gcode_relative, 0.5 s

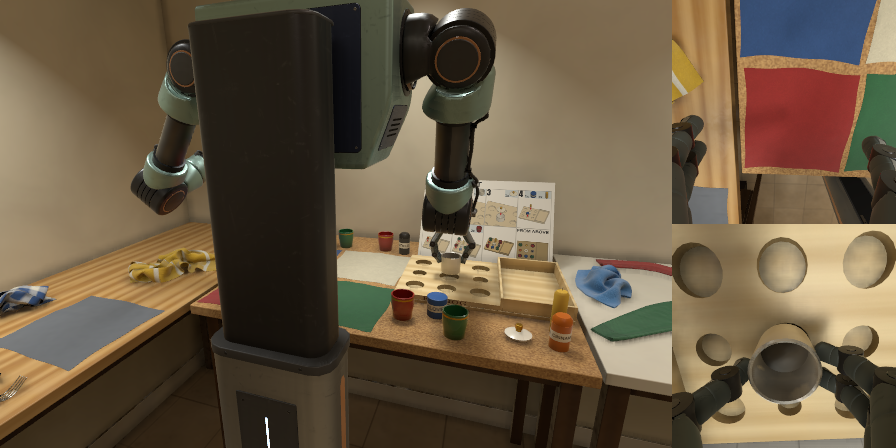R 535 -214 88, 0 0 -100, 0 100 0, 48, tips 0 -33 145, 12 33 147, -12 32 146. L 406 358 223, 0 -1 -100, 0 -100 1, 126, tips 0 75 145, 12 -74 147, -12 -74 147. Base. Camera -592 -282 510, 90 34 -28, 35 -94 -2

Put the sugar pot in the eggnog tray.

T1 G91 G1 X3.7 Y1.3 Z-10.4 A0.0 B0.0 C0.0 S33.4
